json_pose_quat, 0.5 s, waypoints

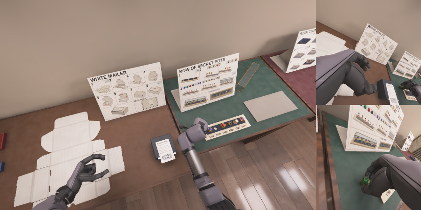R 457 -326 39, 0 0 -100, 65 -76 0, 26, tips 15 26 125, 22 67 125, 5 67 125, -11 40 66, -27 37 59. L 369 171 236, 8 -90 -43, -95 -20 23, 48, tips 15 -15 124, 23 -78 125, 5 -78 125, -11 -40 66, -27 -38 59. Base. Head -17 60. Camera 223 -20 877, 47 -15 -87, -30 -96 0
{"right": {"position": [0.457, -0.326, 0.039], "rotation": [0.001, 0.938, 0.346, 0.001], "gripper": 0.026, "thumb": [0.015, 0.026, 0.125], "index": [0.022, 0.067, 0.125], "middle": [0.005, 0.067, 0.125], "ring": [-0.011, 0.040, 0.066], "little": [-0.027, 0.037, 0.059]}, "left": {"position": [0.369, 0.171, 0.236], "rotation": [0.408, 0.692, -0.486, 0.344], "gripper": 0.048, "thumb": [0.015, -0.015, 0.124], "index": [0.023, -0.078, 0.125], "middle": [0.005, -0.078, 0.125], "ring": [-0.011, -0.040, 0.066], "little": [-0.027, -0.038, 0.059]}, "base": [0.000, 0.000, 0.000], "head": [-0.300, 1.050]}

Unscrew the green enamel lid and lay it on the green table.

{"right": {"gripper": 0.010, "thumb": [0.015, 0.038, 0.123], "index": [0.022, 0.059, 0.125], "middle": [0.005, 0.060, 0.124]}, "left": {"ring": [-0.012, -0.041, 0.065]}}
